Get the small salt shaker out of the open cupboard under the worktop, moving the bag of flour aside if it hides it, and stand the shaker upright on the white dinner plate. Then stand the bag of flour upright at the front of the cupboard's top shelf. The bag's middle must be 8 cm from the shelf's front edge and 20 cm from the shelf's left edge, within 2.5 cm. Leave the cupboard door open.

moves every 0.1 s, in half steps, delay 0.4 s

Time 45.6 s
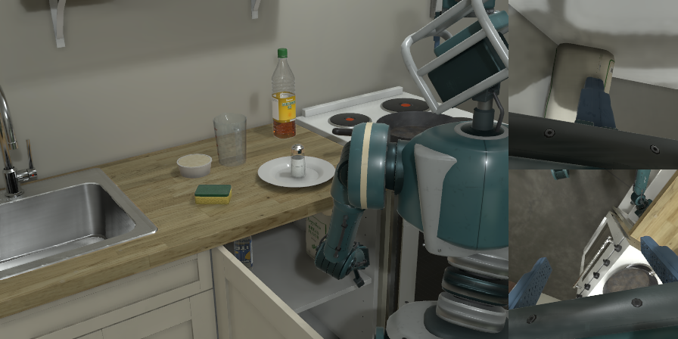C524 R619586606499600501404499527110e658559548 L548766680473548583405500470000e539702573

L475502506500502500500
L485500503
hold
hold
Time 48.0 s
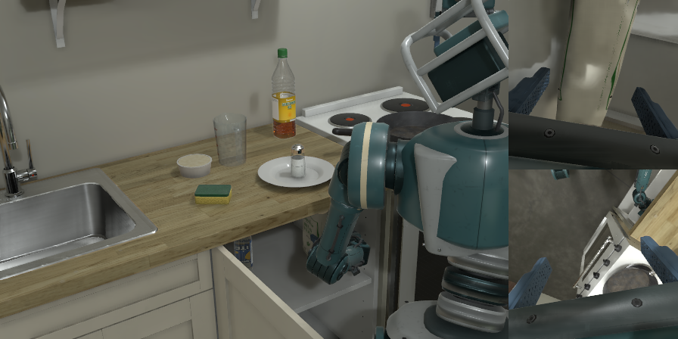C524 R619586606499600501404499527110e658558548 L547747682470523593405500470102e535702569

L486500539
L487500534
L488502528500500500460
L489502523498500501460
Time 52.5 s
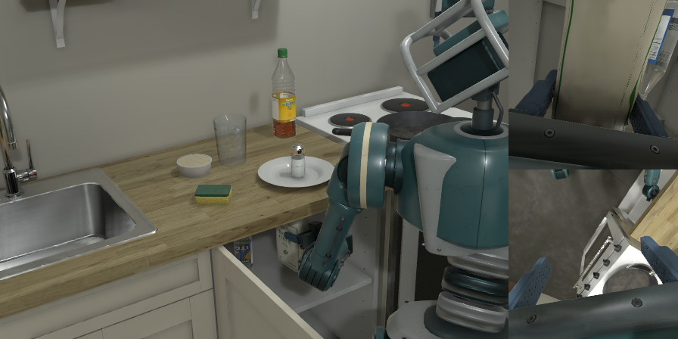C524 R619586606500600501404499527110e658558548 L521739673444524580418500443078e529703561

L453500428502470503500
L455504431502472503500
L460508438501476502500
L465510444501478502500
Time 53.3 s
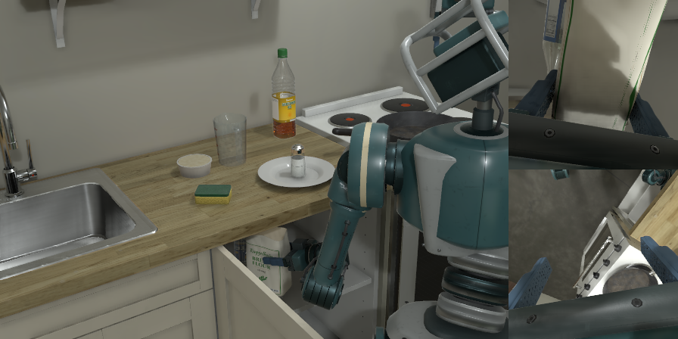C524 R619586606500600501404499527110e658559548 L499741641416524548451501413078e530705545

hold
L500496500
hold
hold
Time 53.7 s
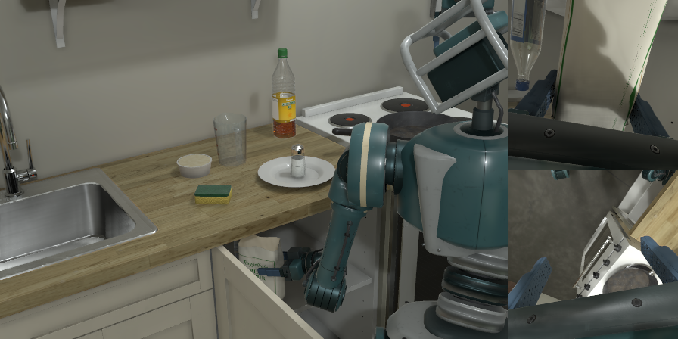C524 R619586606500600501404499527110e658559548 L496744636412523541458501409078e531705544

L500498500
L502502499
L502506499500500503500
L502506499
L501506502
L501506502502500503500
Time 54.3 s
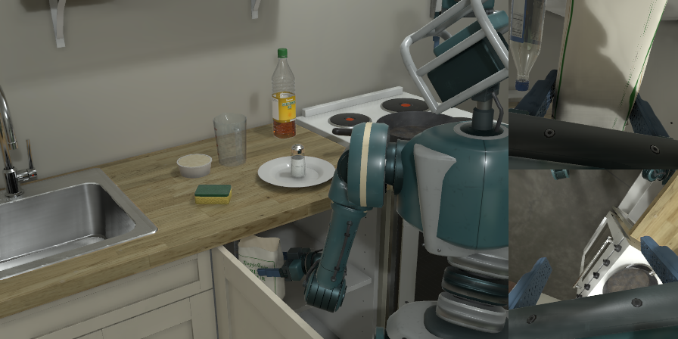C524 R619586606500600501404499527110e658559548 L496744636412523541458501409078e531705544

L500508500
L502508499
L500496500
L500496497
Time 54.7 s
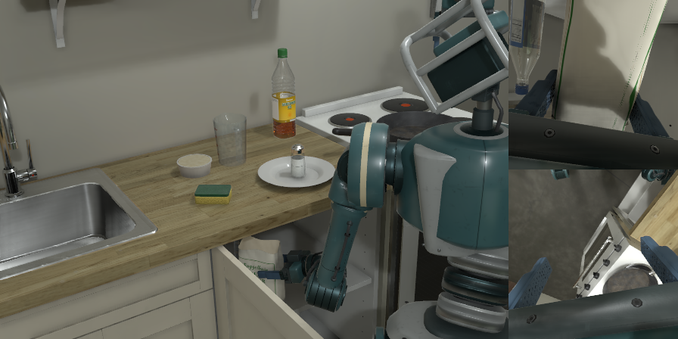C524 R619586606500600501404499527110e658559548 L496747636412523541458500409078e532705545

hold
hold
hold
hold
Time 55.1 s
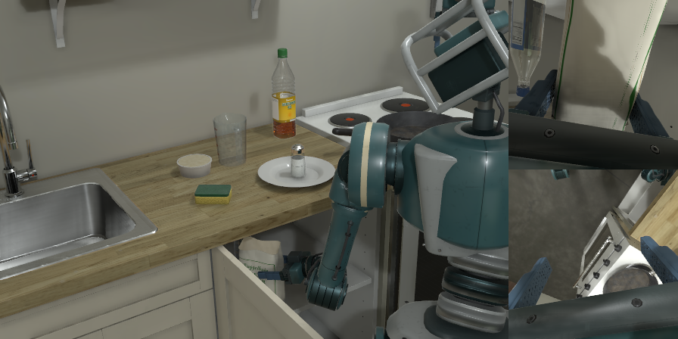C524 R619586606500600501404499527110e658559548 L496747636412522541458500409078e532705545

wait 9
L500500500500500500532
hold
L499498498
hold
hold
L502502499
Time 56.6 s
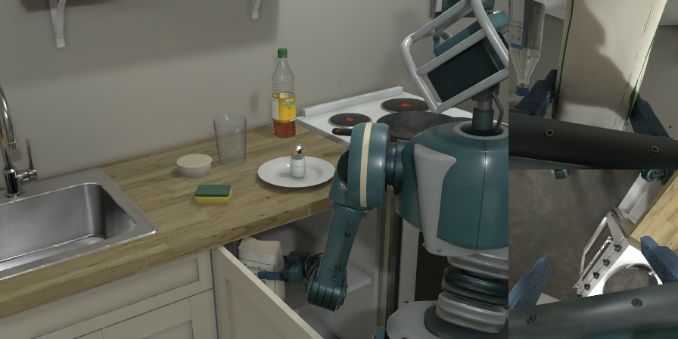C524 R619586606499600501404499527110e658559548 L496747636412523541458499409078e532705545

hold
hold
hold
hold
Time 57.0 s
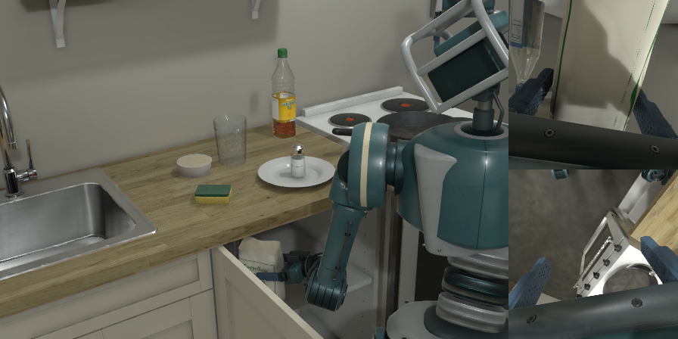C524 R619586606499600501404499527110e658559548 L496747636411522541458500409102e532705545

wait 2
L505500496
L520498490
L534496483
L545494480
L548494478500500497500
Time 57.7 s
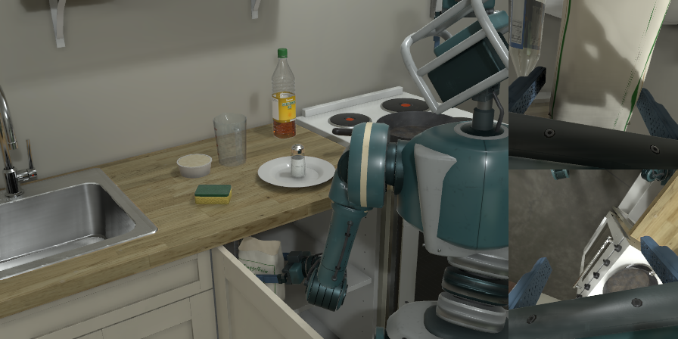C524 R619586606499600501404499527110e658559548 L496747635411522541458500409110e532705545

L554496476498500494500
L551496475498500494500
L542496480496500495500
L527498486498498497500
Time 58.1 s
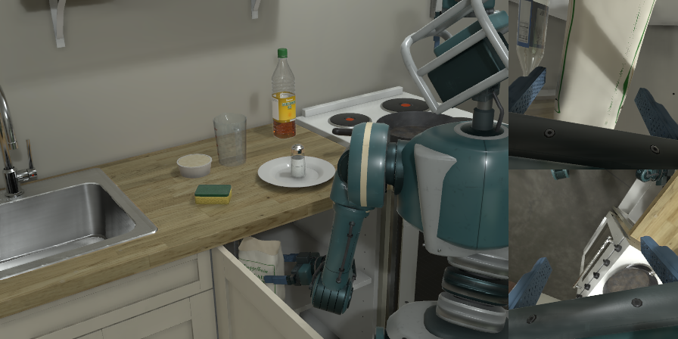C524 R619586606499600501404499527110e658559548 L505746632412523541458500409110e536706541

L513498493
hold
L500500500
hold
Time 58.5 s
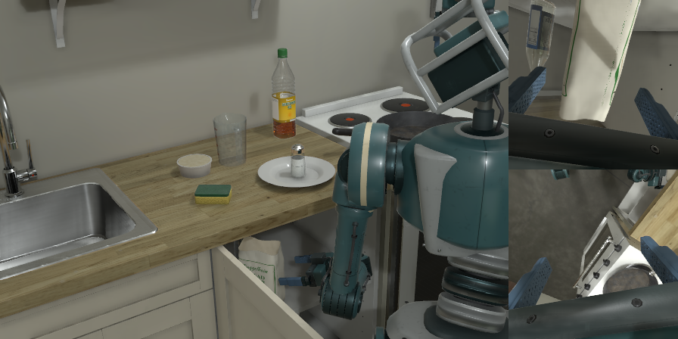C524 R619586606499600501404499527110e658559548 L514745627413527540458500409110e540706537

hold
hold
L500502500
hold
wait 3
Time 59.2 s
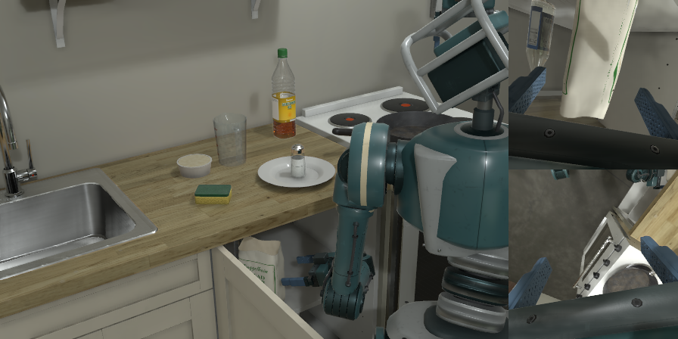C524 R619586606499600501404499527110e658559548 L514745627413527540458500409110e540706537

hold
hold
hold
hold
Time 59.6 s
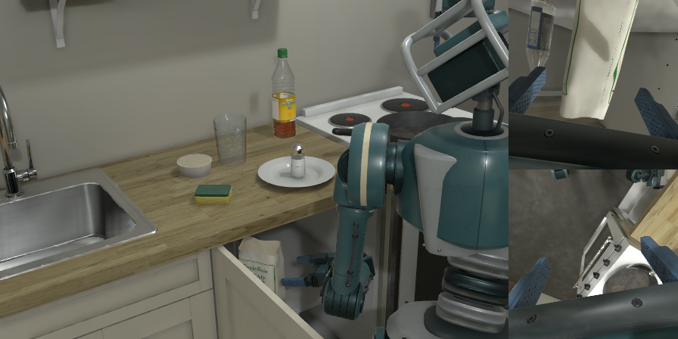C524 R619586606499600501404499527110e658559548 L514746627413527540458500409110e540706537

hold
hold
hold
hold
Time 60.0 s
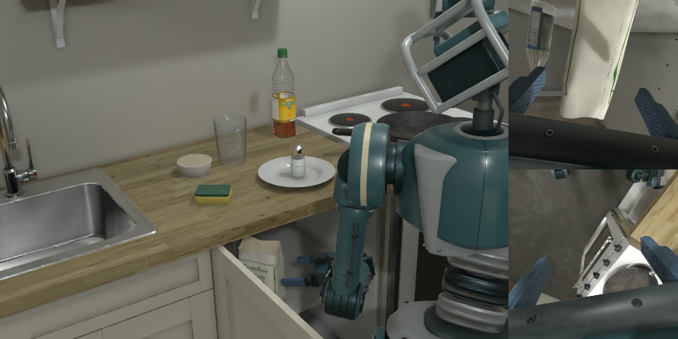C524 R619586606499600501404499527110e658559548 L514746627413527540458500409110e540706537

done
